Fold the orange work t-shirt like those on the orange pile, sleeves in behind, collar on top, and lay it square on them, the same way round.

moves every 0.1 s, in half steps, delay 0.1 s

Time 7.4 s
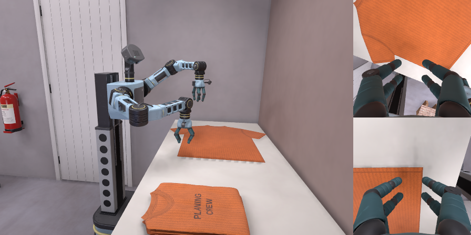C514 R514610560500600500401500513033t519475630i519524630m481524630r481476630e456561510 L539561634500600500533500406036t519526630i519474630m481474630r481526630e492510693

R498512502 L464526547500456500500
R498512502 L464528547500454500500t500502501
R498512502m500501500 L464532549500454500500i500499500m500499500
R498510502 L464536549500454502500
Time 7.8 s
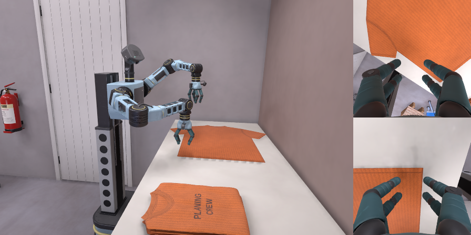C514 R514612560500600500401500513044t519470631i519530631m481530631r481470631e456561510 L534565640501600500554500416045t519531631i519470631m481470631r481530631e488508701

R498510502 L464538549500454502500
R498512502 L464542549500454502500e487518553
R498512502 L464542547500452500500e489522553
R498512500500498500500 L464546549500452500500e491530555
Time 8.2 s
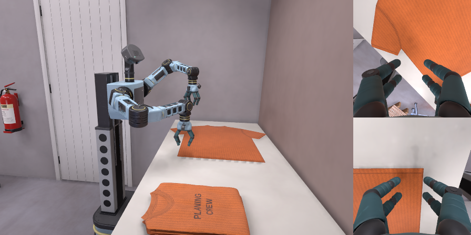C514 R514614560500600500401500513044t519470631i519530631m481530631r481470631e456562510 L528572649500600499575499434045t519531631i519470631m481470631r481530631e484510712

R498512500 L462548546502452500500e491534555
R498512500 L462550546502452500500e493542556
R498512502 L462550546500454502500e493548556
R500512502 L464552547500454500500e491552555
